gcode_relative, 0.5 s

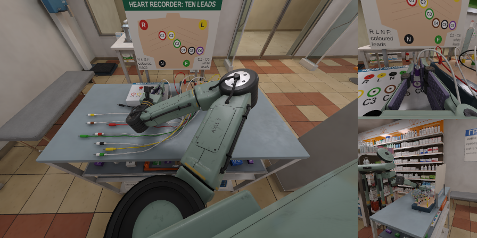R 757 -125 971, 81 -58 -4, -58 -82 2, 11. Base. Camera 228 -27 1343, 60 -23 -76, -36 -93 0

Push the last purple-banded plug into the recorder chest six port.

G91 G1 X-1.0 Y-0.8 Z-4.5 A0.3 B0.1 C0.0 S0.0
